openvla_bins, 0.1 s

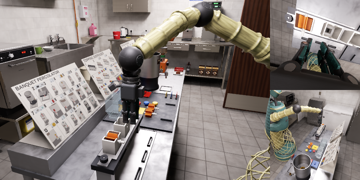R -16 106 726, -1 93 37, 29 -36 89, 28. Base. Camera 614, 0 -93 -38

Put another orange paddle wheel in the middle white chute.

135 127 146 128 128 128 65 128 128 128
